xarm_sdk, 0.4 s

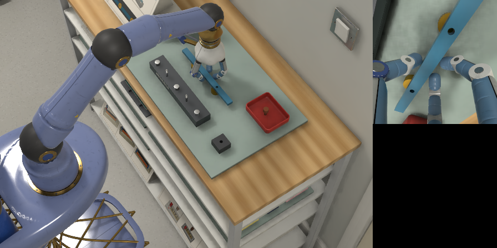R 597 -40 894, -1 -1 -100, 100 -8 0, 26, tips 0 -28 147, 14 9 147, -15 8 147. Base. Camera -114 -894 2412, 31 42 -85, 79 -62 -3
arm.set_servo_cartesian([596.8, -39.6, 894.1, -179.7, 0.7, 85.2])
arm.set_gripper_position(153)
arm.move_thumb(0.0, -28.3, 146.5)
arm.move_index(14.4, 8.6, 146.8)
arm.move_middle(-15.1, 8.5, 146.6)
base.move(0.0, 0.0, 0.0)

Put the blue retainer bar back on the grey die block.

arm.set_gripper_position(94)
arm.move_index(6.6, 3.8, 146.9)
arm.move_middle(-8.9, 5.3, 146.6)
base.move(0.1, -0.1, 0.0)
